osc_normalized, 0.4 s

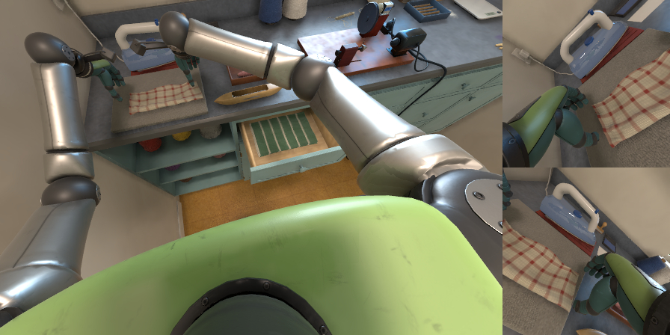R 689 38 1004, 6 0 -100, 100 2 6, 62, tips 15 8 124, 21 85 126, 4 85 125, -13 86 122, -28 88 109. L 710 292 983, 0 5 -100, -100 6 0, 62, tips 15 -9 124, 21 -87 126, 4 -86 126, -13 -87 122, -27 -90 109. Camera 106 -17 1427, 37 -11 -92, -29 -96 0

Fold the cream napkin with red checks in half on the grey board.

[0.000, 0.000, 0.000, 0.000, 0.000, 0.000, -0.29, 0.000, 0.000, 0.000, 0.000, 0.000, 0.000, 0.000, 0.000, 0.000, 0.000, 0.000, 0.000, 0.000, 0.000, 0.000, 0.036, 0.005, -0.061, 0.170, 0.119, 0.026, 0.03, 0.000, -0.019, 0.000, 0.000, 0.047, 0.000, 0.000, 0.039, 0.001, 0.000, 0.047, 0.000, -0.001, 0.037, 0.001]
